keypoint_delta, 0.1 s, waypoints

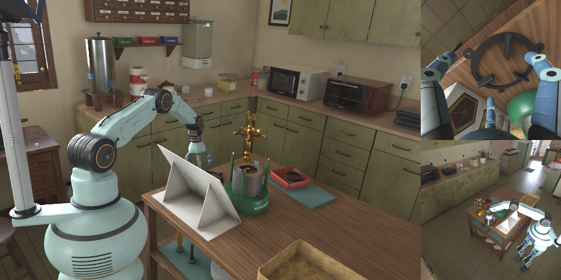R -24 783 1513, 14 99 -8, 91 -16 -37, 130, tips 0 -74 147, 63 36 147, -63 37 147. Base. Camera 846, 2 38 93, 100 -5 0

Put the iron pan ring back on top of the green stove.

R500500499504498501496500504t500501500i500500500m500500500 B500500500
